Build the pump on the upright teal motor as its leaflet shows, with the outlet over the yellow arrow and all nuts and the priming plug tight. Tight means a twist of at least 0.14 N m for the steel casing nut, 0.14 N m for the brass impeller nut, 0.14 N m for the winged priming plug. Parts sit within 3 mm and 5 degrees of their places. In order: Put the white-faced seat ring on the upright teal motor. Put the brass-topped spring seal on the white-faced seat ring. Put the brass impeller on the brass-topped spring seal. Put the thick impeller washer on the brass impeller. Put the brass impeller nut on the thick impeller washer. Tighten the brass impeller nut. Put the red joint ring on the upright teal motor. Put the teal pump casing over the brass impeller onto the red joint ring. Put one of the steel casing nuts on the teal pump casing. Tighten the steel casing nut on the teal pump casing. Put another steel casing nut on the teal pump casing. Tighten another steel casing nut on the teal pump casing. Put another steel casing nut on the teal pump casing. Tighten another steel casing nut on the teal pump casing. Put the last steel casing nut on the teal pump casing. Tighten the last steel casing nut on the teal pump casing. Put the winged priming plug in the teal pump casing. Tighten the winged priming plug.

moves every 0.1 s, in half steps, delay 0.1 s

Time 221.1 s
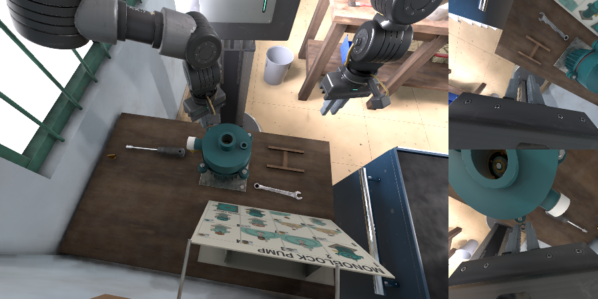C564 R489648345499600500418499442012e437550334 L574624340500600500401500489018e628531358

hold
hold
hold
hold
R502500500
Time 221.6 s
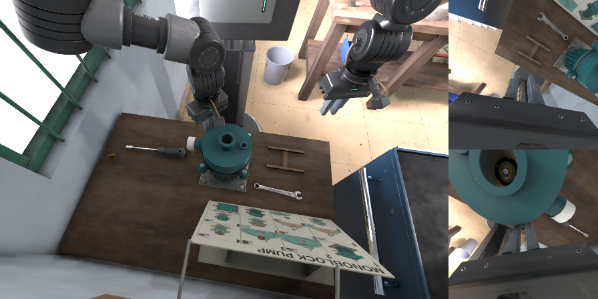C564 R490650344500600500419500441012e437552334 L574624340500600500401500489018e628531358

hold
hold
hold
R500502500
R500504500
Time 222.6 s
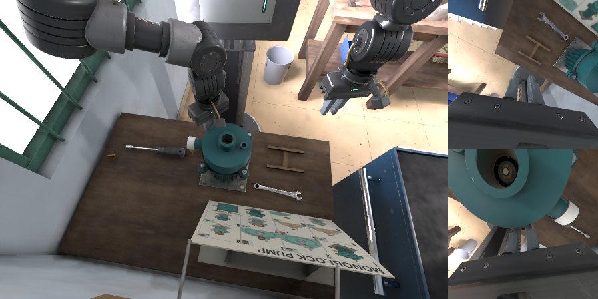C564 R490652344500600500419500441012e438554333 L574624340500600500401500489018e628531358

R500512502
R500512500
R500500500
hold
hold
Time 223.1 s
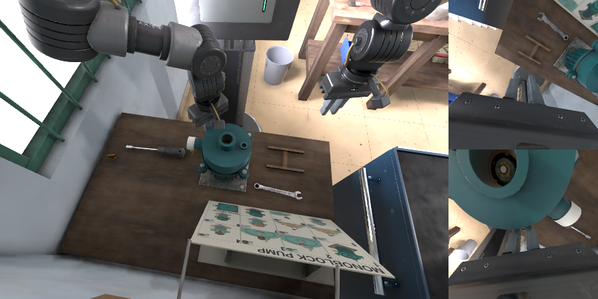C564 R490654344500600500419500441012e438555333 L574624340500600500401500489018e628531358

hold
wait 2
R500500500500500500515
R502500500500500500507
hold
hold
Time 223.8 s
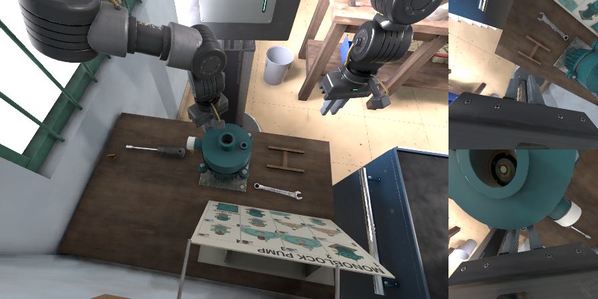C564 R490654344500600500419500441026e438555333 L574624340500600500401500489018e628531358

hold
hold
R498500502
R489502513
R476504529
R469504526
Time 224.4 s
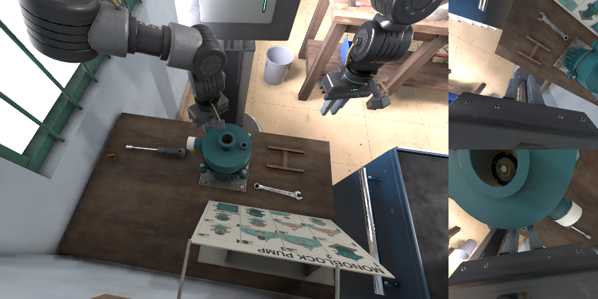C564 R490654345500600500419500441019e438555333 L574624340500600500401500489018e628531358

R465504512
R476502499
R488502497
hold
hold
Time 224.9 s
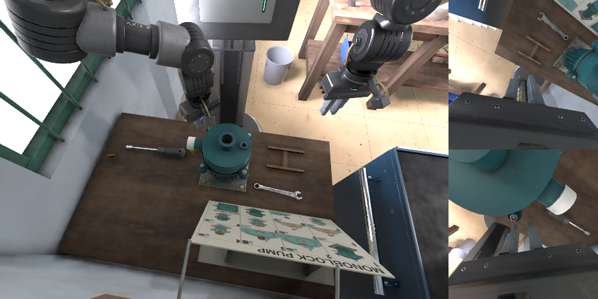C564 R484655348500600500419500441019e433556333 L574624340500600500401500489018e628531358

hold
R494500494500500500481
R491500487
R491500482
R499500482
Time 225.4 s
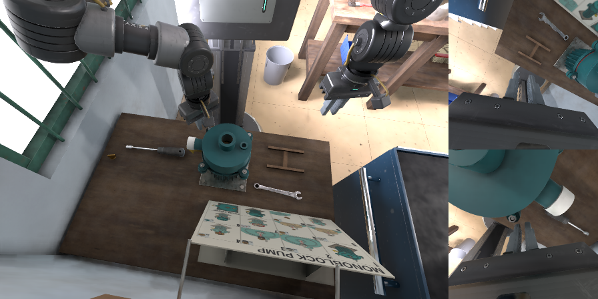C564 R483655347500600500419500441002e432556334 L574624340500600500401500489018e628531358

R515500487
R526500493
R524500501
R512500509
R515500515
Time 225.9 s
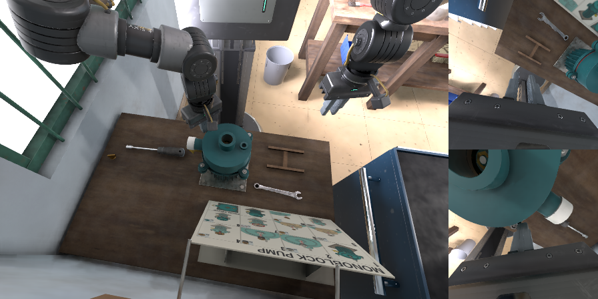C564 R485655344499600500419499441000e434556333 L574624340500600500401500489018e628531358

R523500519
R531500522
R533500518500500498500
R532498508
R522498499
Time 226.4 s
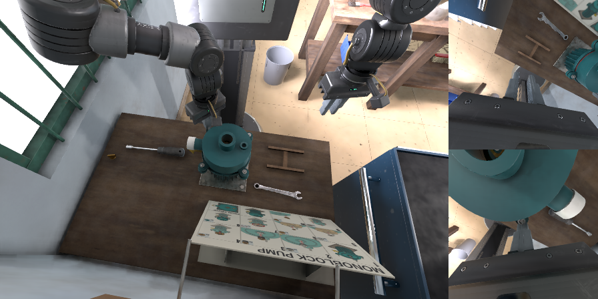C564 R489655348499600500419499441000e438557333 L574624341500600500401500489018e628531358

R514498507
R505498518
R483498511
R462500492e460494504
R452500469
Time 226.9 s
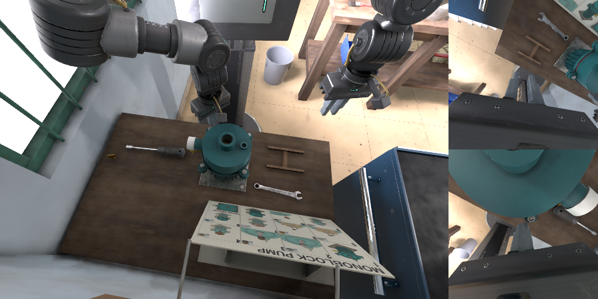C564 R491655351500600500419500441000e441557332 L574624340500600500401500489018e628531359

R458500462
R488500467
R515500483
R522500499
R511500511
